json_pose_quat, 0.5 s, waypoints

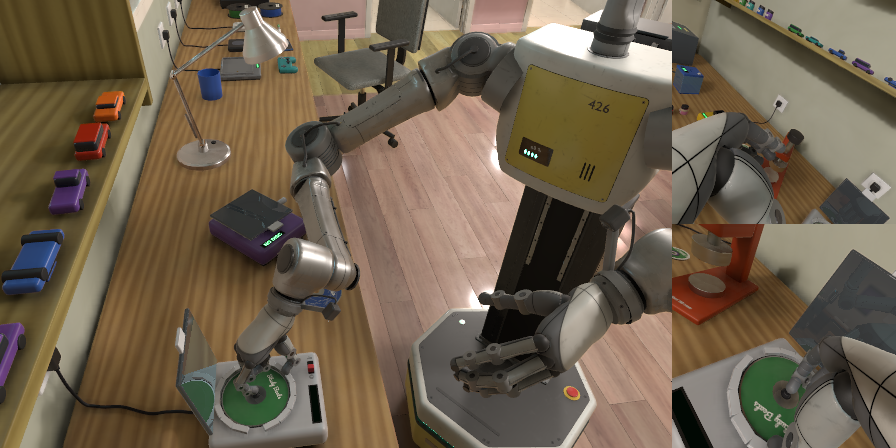R 740 -168 814, -1 13 -99, 98 -18 -3, 31, tips 14 18 123, 16 84 124, 7 47 75, -11 44 67. L 628 123 1113, 28 -83 -48, -94 -34 4, 104, tips 9 10 133, 25 -112 135, 7 -113 135, -11 -113 131. Camera 1035 274 1600, -56 -54 -63, -70 71 1
{"right": {"position": [0.740, -0.168, 0.814], "rotation": [0.052, -0.768, -0.637, -0.037], "gripper": 0.031, "thumb": [0.014, 0.018, 0.123], "index": [0.016, 0.084, 0.124], "middle": [0.007, 0.047, 0.075], "ring": [-0.011, 0.044, 0.067]}, "left": {"position": [0.628, 0.123, 1.113], "rotation": [0.307, 0.710, -0.484, 0.410], "gripper": 0.104, "thumb": [0.009, 0.010, 0.133], "index": [0.025, -0.112, 0.135], "middle": [0.007, -0.113, 0.135], "ring": [-0.011, -0.113, 0.131]}}

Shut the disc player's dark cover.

{"right": {"position": [0.733, -0.161, 0.862], "thumb": [0.015, 0.018, 0.123], "index": [0.017, 0.084, 0.125], "middle": [0.007, 0.047, 0.080], "ring": [-0.011, 0.043, 0.071]}, "left": {"position": [0.628, 0.123, 1.114]}}
